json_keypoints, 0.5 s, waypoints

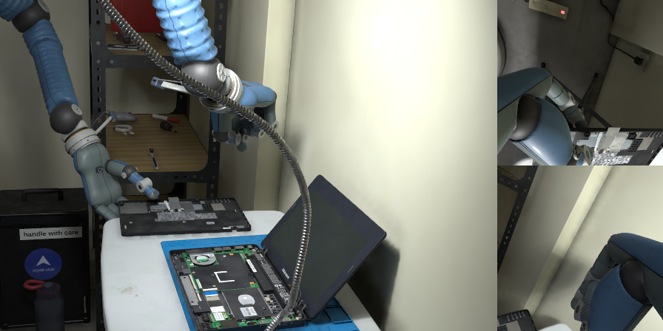R 784 -51 883, 21 32 -92, 69 62 38, 0, tips 37 70 129, 32 77 198, 11 70 120, -18 65 107. L 584 85 687, 70 -71 -12, 8 -9 99, 28, tips 27 -48 198, 37 -100 200, 7 -103 200, -22 -102 194. Camera 430 -1390 1310, 25 91 -33, 97 -24 7
{"right": {"points": [758.2, -90.1, 993.5, 777.0, -57.3, 879.1, 790.7, -44.9, 886.7], "thumb": [37.0, 70.1, 128.7], "index": [31.7, 76.7, 198.4], "middle": [10.5, 70.3, 119.9], "ring": [-18.3, 64.6, 106.8]}, "left": {"points": [500.6, 169.6, 702.1, 586.0, 82.5, 711.0, 582.1, 86.8, 663.7], "thumb": [26.6, -48.2, 198.2], "index": [36.8, -100.2, 199.9], "middle": [7.3, -103.2, 200.0], "ring": [-21.8, -102.3, 193.6]}}

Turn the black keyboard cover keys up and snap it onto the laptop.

{"right": {"points": [758.1, -90.2, 993.6, 776.9, -57.4, 879.2, 790.7, -45.0, 886.8], "thumb": [37.1, 70.6, 129.1], "index": [31.6, 76.5, 198.5], "middle": [10.6, 70.2, 120.1], "ring": [-18.3, 64.6, 106.6]}, "left": {"points": [504.6, 165.5, 701.5, 589.5, 79.5, 700.9, 587.0, 82.0, 672.6], "thumb": [26.8, -57.6, 198.2], "index": [36.7, -88.6, 200.0], "middle": [7.4, -91.8, 200.0], "ring": [-21.8, -92.6, 193.7]}}
